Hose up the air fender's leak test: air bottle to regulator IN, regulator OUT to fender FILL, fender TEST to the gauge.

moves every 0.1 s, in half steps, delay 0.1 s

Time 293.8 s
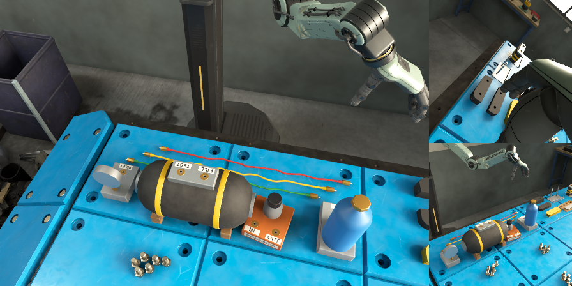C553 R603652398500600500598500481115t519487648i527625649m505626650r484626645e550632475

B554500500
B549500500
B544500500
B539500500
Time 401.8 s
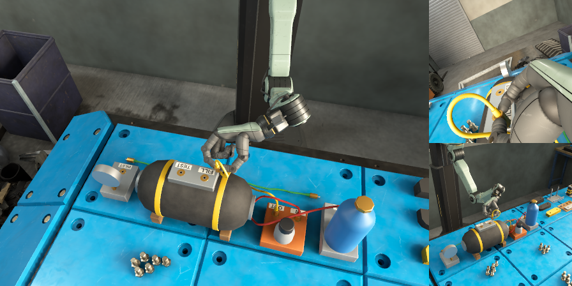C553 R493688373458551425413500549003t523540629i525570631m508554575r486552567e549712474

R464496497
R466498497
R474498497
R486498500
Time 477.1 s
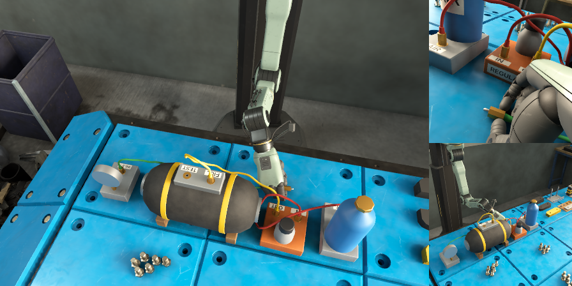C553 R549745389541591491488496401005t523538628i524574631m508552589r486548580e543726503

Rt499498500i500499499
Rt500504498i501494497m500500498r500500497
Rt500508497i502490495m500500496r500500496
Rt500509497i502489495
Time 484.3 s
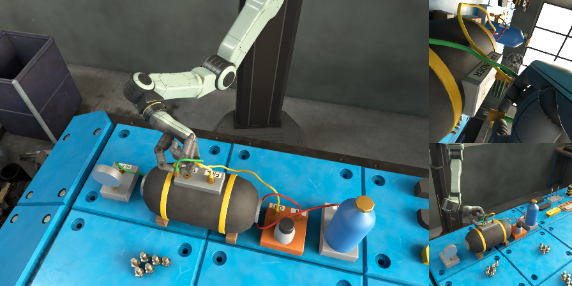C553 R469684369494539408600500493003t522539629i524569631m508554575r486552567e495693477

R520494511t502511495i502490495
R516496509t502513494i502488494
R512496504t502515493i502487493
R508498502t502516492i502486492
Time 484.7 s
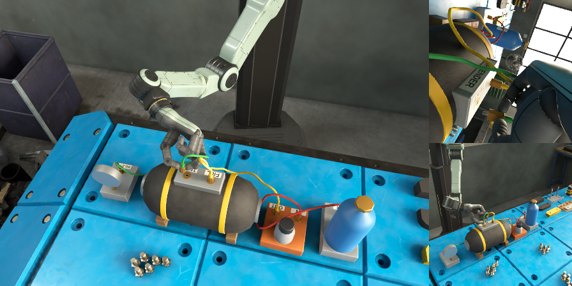C553 R472683371494539408600500493003t522539629i525568631m508554575r486552567e498696478

R504498502500500500500t503518491i503484491
hold
hold
R502500498
R502500498500500498500
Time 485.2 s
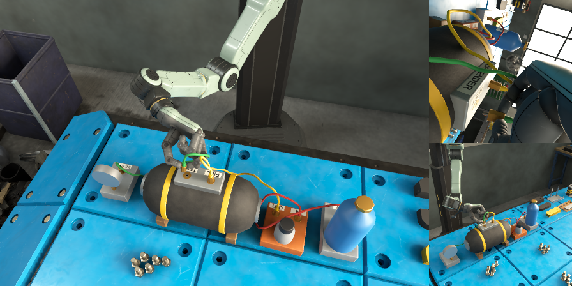C553 R473683372494539408600500493003t521539629i524568631m508554575r486552567e498697479

R504504498502500492500
R506508496502502486500
R506512496502502486500
R506516496502500488500
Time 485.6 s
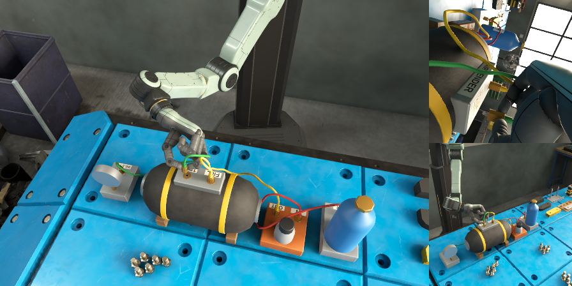C553 R473684371496540408600495493003t521539629i524568631m508554575r486552567e498697479

R504514498
R502512498502502498500
R500508500
R502508500t503516492i503486492
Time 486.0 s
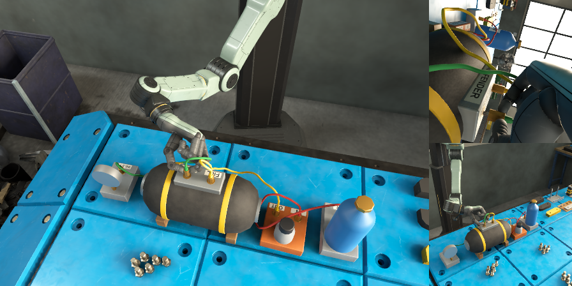C553 R474687371498541409599490493003t521539629i524568631m508554575r486552567e498698479

Rt503518491i503485491
R500508498
hold
hold
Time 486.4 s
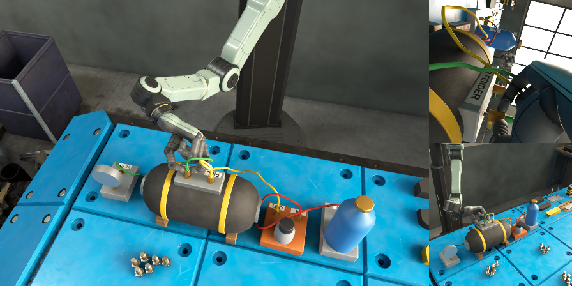C553 R474688371498541409599490493002t520540629i527568630m508554575r486552567e499698479

hold
R498508498500510500500
R500508498500520500500
R500508500500522500500
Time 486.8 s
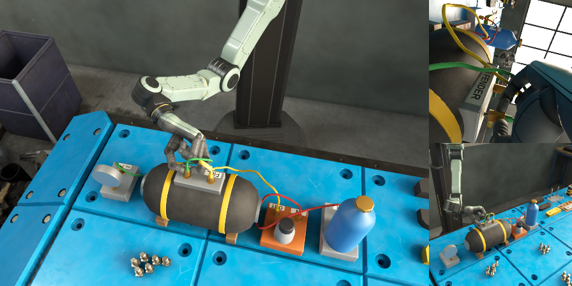C553 R474688371495541409599489490002t520540629i527568630m508554575r486552567e500699480

R498508500500520500500
R498508498502502500500
R496510498502482500500
R494510500500472500500
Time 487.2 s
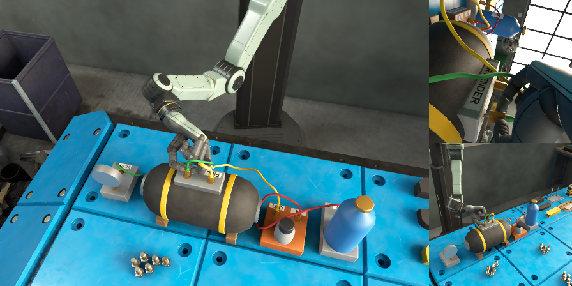C553 R474688371486541410598490481002t519540629i527567630m508554575r486552567e503703482

R494510500500470500500
R494510500502470500500
R496510500502474500500
R496510498502492500500
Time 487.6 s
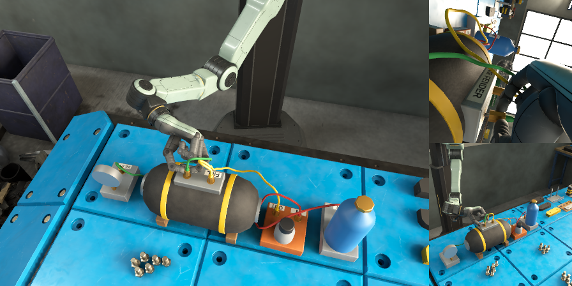C553 R475688371507541409599490503002t519540629i527568630m508554575r486552567e496694477

R498508498502512500500
R498510500500522500500
R498510500500522500500
R498510500500514500500
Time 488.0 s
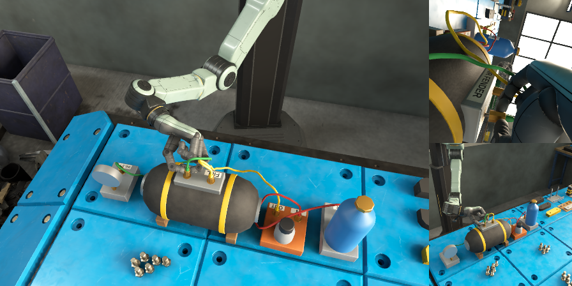C553 R475688371504541409599489499002t519540629i527568630m508554575r486552567e497695478

hold
hold
R496510498502510500500
R496512498502520500500
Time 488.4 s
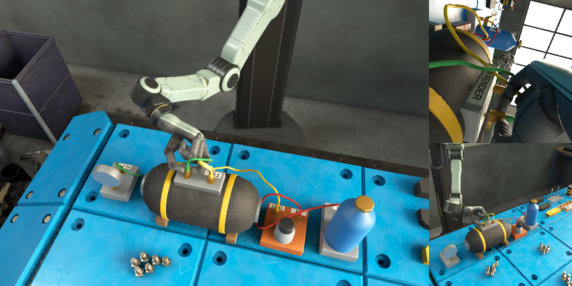C553 R474688371498540409599489493002t519540629i527568630m508554575r486552567e499698480

R498512500500524500500
R498512498500520500500
R496512498502502500500
R494512498502482500500
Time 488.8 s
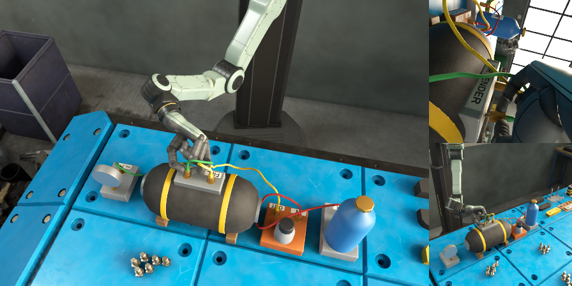C553 R474688371485541410597489479002t519540629i527568630m508554575r486552567e503703482

R492512498500472500500
R492512500500470500500
R492512500502470500500
R494512498502474500500
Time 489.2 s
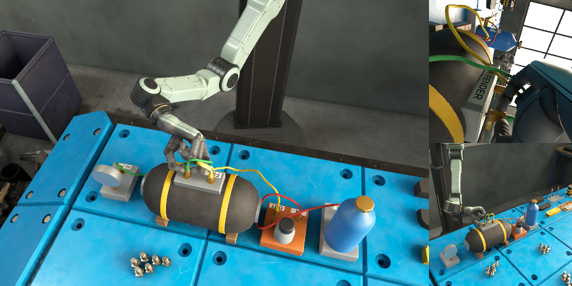C553 R474688371501540408599489497002t519540628i527568630m508554575r486552567e498697479

R494512498502492500500
R496512498502512500500
R498512498500522500500
R496512500500522500500
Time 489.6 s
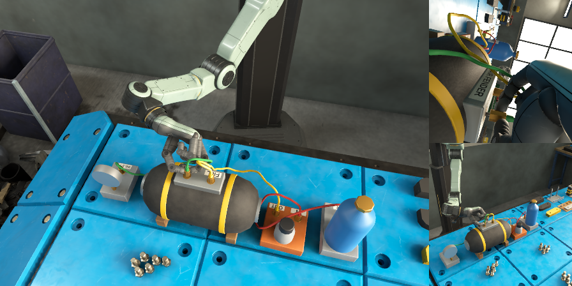C553 R475688371508541409599489503002t519541628i527568630m508554575r486552567e495693477

hold
R496512498500504500500
hold
hold
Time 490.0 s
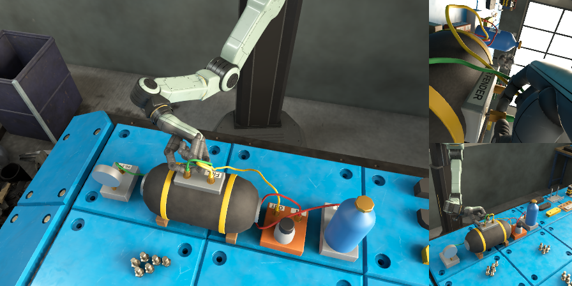C553 R474688371499541409599489494002t519540628i527568630m508554575r486552567e498698479

R496514498502510502500
R496514498502520502500
R496514498500524500500
R494514498500520500500
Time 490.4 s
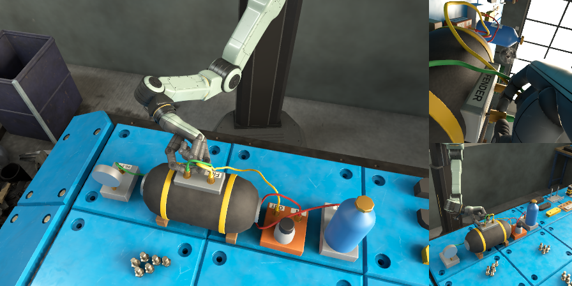C553 R474688371492541409599490486002t519541628i527568630m508554575r486552567e501701481

R492514498500502500500
R492514498500482500500
R492514500502472500500
R492514498502470500500
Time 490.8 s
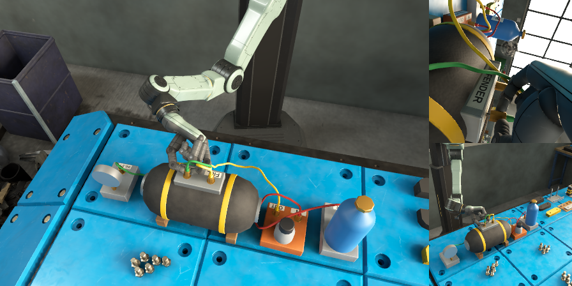C553 R474688371491540409598489485002t519541628i527568630m508554575r486552567e501701481

R492514498502470500500
R492514498502472500500
R494514498500492500500
R494514498500512500500
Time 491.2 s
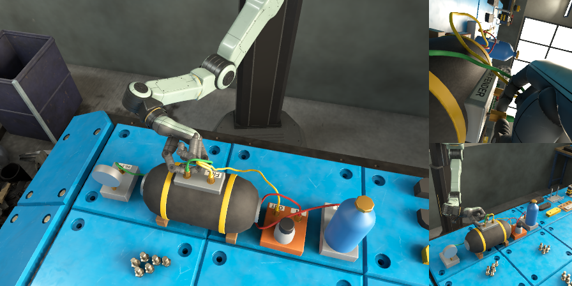C553 R475689371511541409599489507001t519541628i527568630m508554575r486552567e494691476

R496514500502522502500
R496514498502522502500
R494514498500514500500
hold
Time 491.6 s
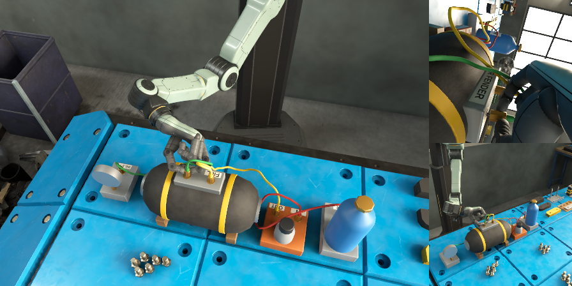C553 R474689371500541409599490495001t519541628i527568630m508554575r486552567e498697479

hold
R498508500
R500502500t505516492m500500501r500500501
R500502500t505511495i500489494m500499504r500499503
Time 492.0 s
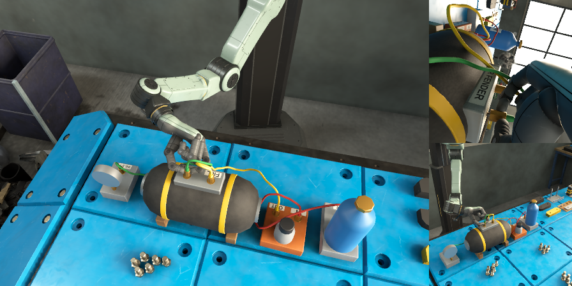C553 R474689371498541409599489493001t519541628i527568630m508554575r486552567e499698480

R500502500t504502499i498500498m500499507r500497507
R500502500t503495501i497508500m500498510r500499508
Rt503494501i497510500m500500508r500499507
R502500498t502494501i497509500m500500510r500499509
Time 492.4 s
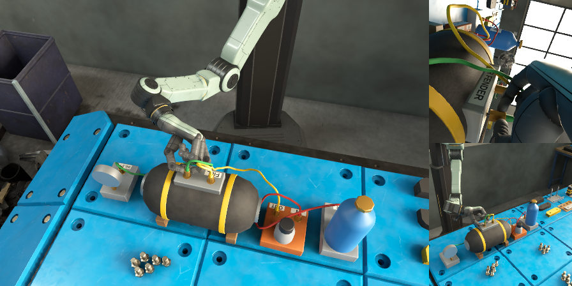C553 R474689371498541409599489493003t521539628i526571630m508553582r486549573e499698480

Rt500497500i497507500m500501508
Rm500500507r500499505
hold
Ri499500500
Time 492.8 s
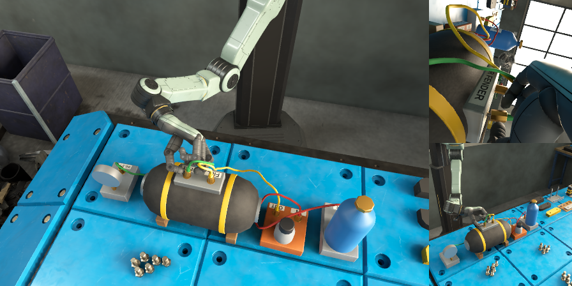C553 R474689371498541409599489493014t522534629i523581630m508553593r486548582e499698480

Ri499499500m499501499
R500500500t500501500i499498500r500500499
Ri500497500m499501498
Rr500501498
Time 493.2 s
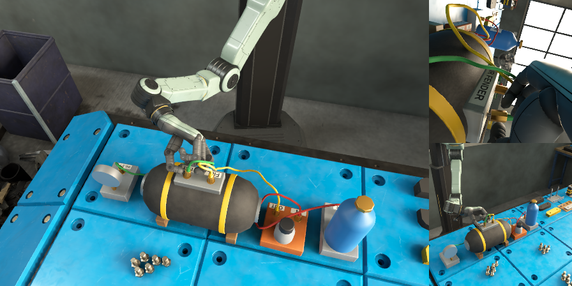C553 R474689371498541409599489493014t522534629i523581630m507553593r486548582e499698480

Rm500500498
R500500500502500506500i500499500
R500498498502500512500m501500499r501500499
R502496496499500520500
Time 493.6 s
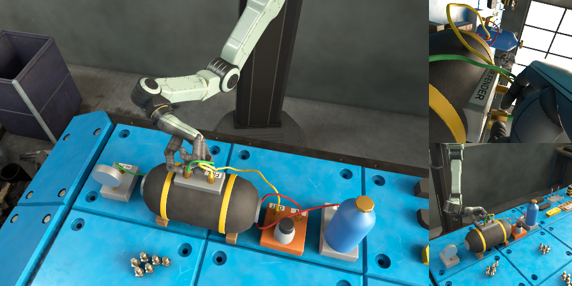C553 R474689371497541409599491493011t522535629i523579630m507553590r486549580e499698479

R502496494499500526500
R502496496501500524500
R502496498501500520500
R502498498
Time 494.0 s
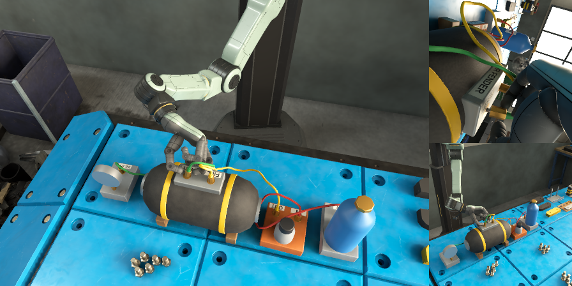C553 R474688370491540409600507493011t522535629i523578631m508553590r487548579e500698478

R502500498500502504500r499500500
hold
Ri500499500
Rt500504500i501495500
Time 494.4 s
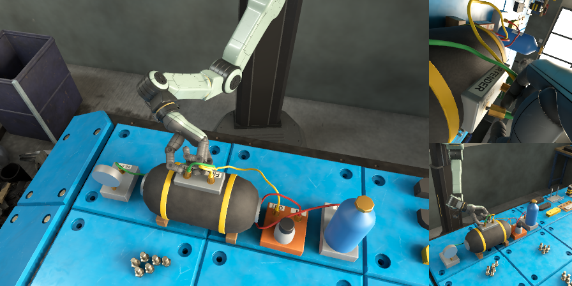C553 R474688370488539409599512493011t522535629i523578631m508553590r487548579e501698478

hold
Ri501495500
Rt500502500i500501500
hold
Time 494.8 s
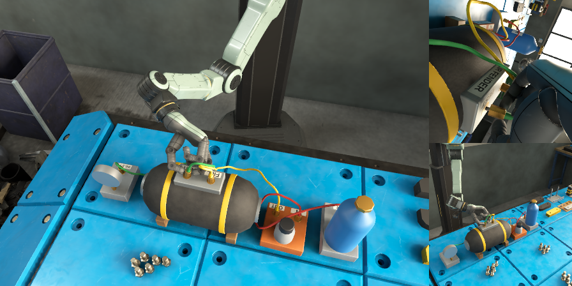C553 R474688370488539409599512493006t522538629i524575631m508552590r486548579e501698478

Rt500502500r500500501
Rt500502500
Rt500503500
Rt500504500
hold
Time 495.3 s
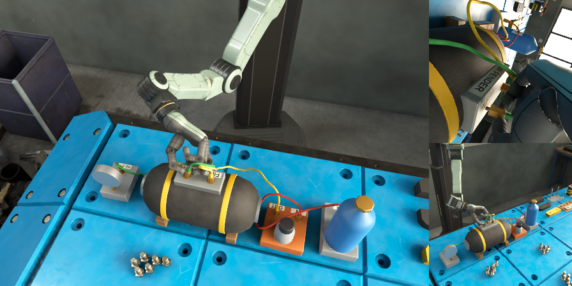C553 R474688370488539409599512493004t522542629i524576631m508552590r486548580e501698478

Rt500499499i500498499
Rt501503497i501493497m500500497r500500497
Rt501507495i501490495m500499496r500500496
Rt501509495i502490495
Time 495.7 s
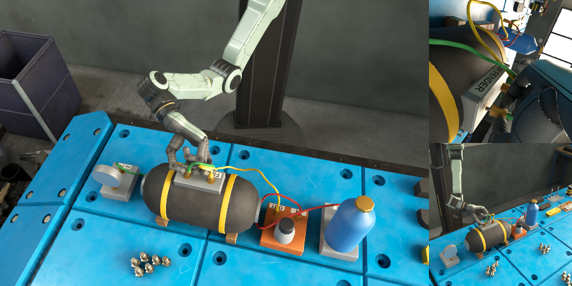C553 R474688370488539409599512493002t522542628i524574630m508552588r486548578e501698478

Ri502491497m500500496r500500496
Rm500500496
Ri501492497m500500496r500500497
Ri501491496m500500496r500501497
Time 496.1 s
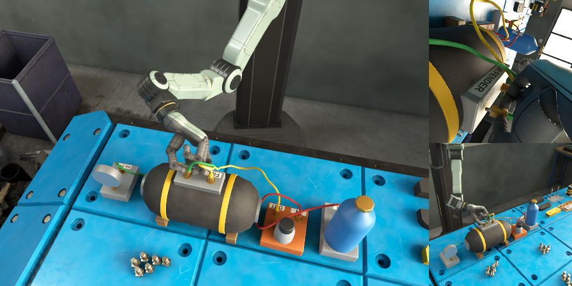C553 R474688370488539409599513493000t522543628i525573630m508552583r486548574e501698478

hold
Rt501509496m500500496r500501497
R500500500502500494500
R496500500502500488500m500501498r500501497
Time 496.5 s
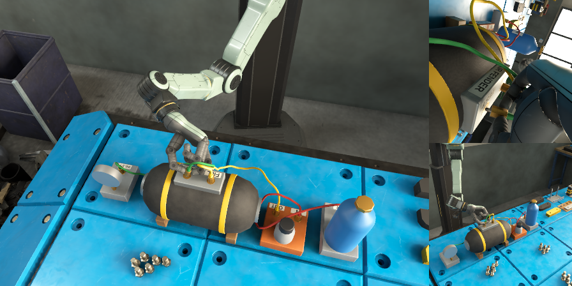C553 R474688370489540409599512493000t522543628i524573630m508552578r486550571e501698478

R494502498503500484500
R494502498503500482500m500502499r500501498
R496502500500500488500
hold
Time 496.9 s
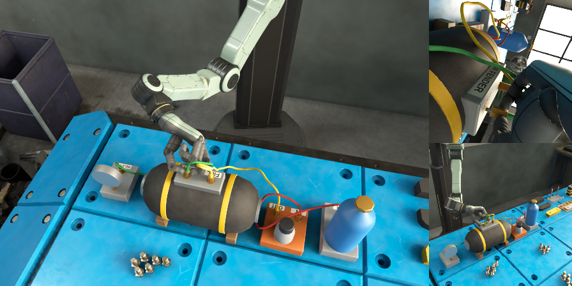C553 R473688370494542410600500493001t522543628i524573630m508553576r486551568e499697478

hold
hold
hold
R500506500500512500500t502512495i502489495r500501500
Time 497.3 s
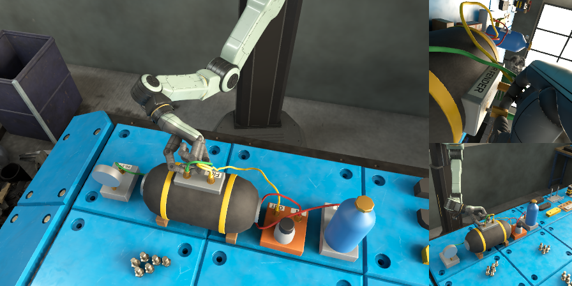C553 R473688370494542409600500493001t522543628i524573630m508554576r486551568e499697478

R500510500500524498500t503520490i503481490m500500501r500500501
R500512500500522498500t504525486i504477486
R498514500500512498500t505524485i502476485r500500499
R496516500500492498500t506524486i499477486m500500499
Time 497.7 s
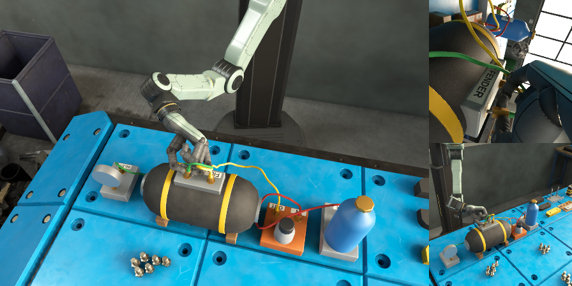C553 R473689370483542411598499481000t519545627i529572630m508554577r486551569e502701480

R494516500500470498500
R494516498500460498500i503476486
R494516498502466498500
R494518498502494500500
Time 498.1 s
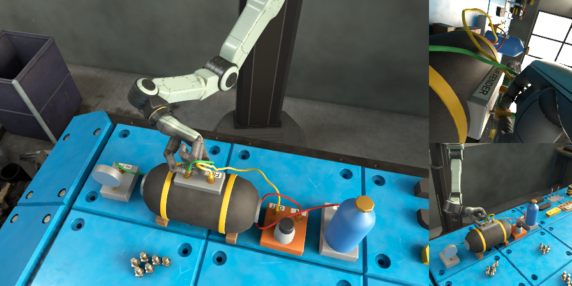C553 R474690370503542409600497502000t516546627i525573630m508554576r486552567e497695477

R496520498502524500500
R496520498500538498500
R494520498500536498500
R494520498500508500500
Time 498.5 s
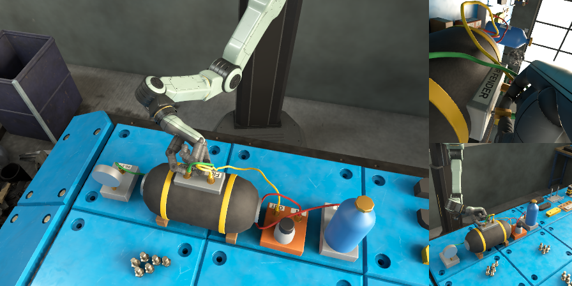C553 R474690370488542410599497485000t516546627i524573630m508554576r486551567e500699479

R492520498500476500500
R490522498500462498500
R492520498502464498500
R494520498502494500500
